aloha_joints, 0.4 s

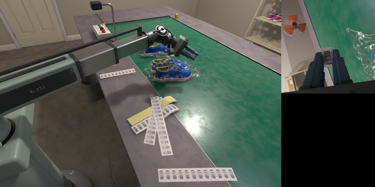R joints -15 92 142 159 -59 -60 -24, 975 86 938, 70 -57 -43, -38 21 -90, 19. Camera 409 -478 1339, 30 68 -67, 91 -40 1
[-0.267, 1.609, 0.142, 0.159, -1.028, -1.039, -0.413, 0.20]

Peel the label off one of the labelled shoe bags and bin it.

[-0.370, 1.710, 0.105, 0.121, -0.657, -1.269, -0.719, 0.14]
